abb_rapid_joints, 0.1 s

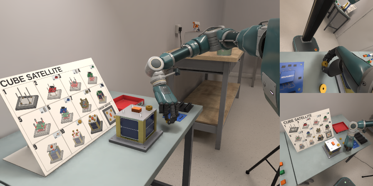R joints 87 65 -107 105 122 -74 -100, 385 -211 37, 0 0 -100, -65 76 0, 17, tips 15 31 124, 23 62 125, 6 64 125, -10 43 56, -22 42 51. Torso joints 631. Base. Camera 269 620 420, 26 -91 -31, -96 -27 -1
MoveAbsJ [87.1,64.7,-106.8,105.1,121.8,-74.3,-100.4], vmax, fine, tool0;
g_MoveTo 16.6;
Set_thumb [14.6,31.5,124.0];
Set_index [23.4,62.5,125.1];
Set_middle [5.5,63.7,125.3];
Set_ring [-9.8,42.6,55.7];
Set_little [-22.2,41.5,50.6];
Set_torso [630.5];
Set_base [0.0,0.0,0.0];

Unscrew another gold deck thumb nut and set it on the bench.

MoveAbsJ [85.3,64.2,-107.9,104.2,121.0,-71.9,-101.5], vmax, fine, tool0;
g_MoveTo 1.6;
Set_thumb [15.7,43.2,120.8];
Set_index [22.4,56.5,123.7];
Set_middle [5.6,57.6,123.2];
Set_ring [-9.9,42.7,55.6];
Set_little [-21.9,41.5,50.5];
Set_torso [628.9];
Set_base [0.0,-0.1,0.0];
